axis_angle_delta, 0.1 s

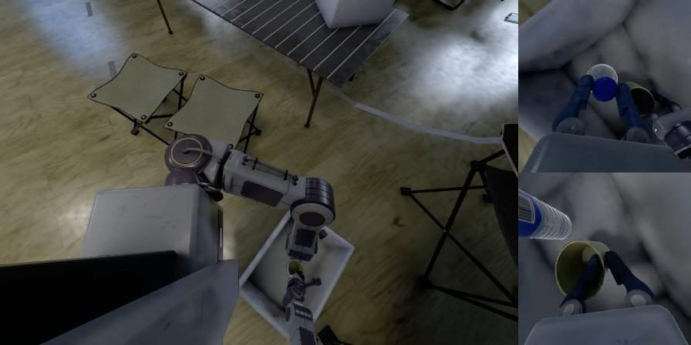R 334 -94 156, 37 25 -89, 55 -83 0, 2. L 353 45 264, 39 1 -92, 0 -100 -1, 30. Base. Camera 164 56 1059, 3 36 -93, 100 -7 0

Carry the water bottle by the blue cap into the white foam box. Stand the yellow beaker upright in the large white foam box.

right position: -0.1 0.0 -4.1; rotation: 0.01 -0.98 0.19 0.3; gripper: 0.0
left position: -0.1 0.0 -1.6; rotation: -0.76 -0.60 -0.24 0.2; gripper: 0.0
base: 0.0 0.0 0.0
